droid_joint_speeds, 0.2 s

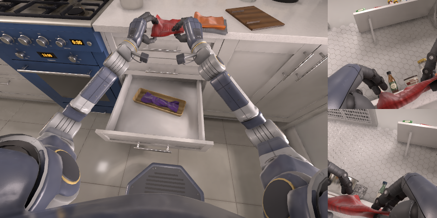R joints 25 54 -61 92 -10 -23 68, 656 9 444, 73 54 -41, 47 3 88, 0, tips 15 37 125, 25 50 125, 4 52 126, -10 43 56, -22 42 51. L joints 43 55 -66 93 -3 -15 66, 671 104 433, 78 -47 -40, -46 -1 -89, 44, tips 16 -19 124, 24 -78 125, 6 -78 125, -10 -40 65, -21 -39 59. Torso joints 333. Base. Head 6 57. Camera 103 7 703, 54 5 -84, 10 -100 0

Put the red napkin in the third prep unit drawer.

[0.00, 0.00, 0.00, 0.00, 0.00, 0.00, 0.00, 1.00, 0.000, 0.000, 0.000, 0.000, 0.000, 0.000, 0.000, 0.000, 0.000, 0.000, 0.000, 0.000, 0.000, 0.000, 0.000, 0.01, -0.04, 0.03, 0.09, -0.01, -0.08, 0.00, 0.61, -0.002, -0.018, 0.000, 0.000, 0.019, 0.000, 0.000, 0.013, 0.000, 0.000, 0.000, 0.000, 0.000, 0.005, 0.004, 0.000, 0.000, 0.000, 0.00, 0.00, 0.00]
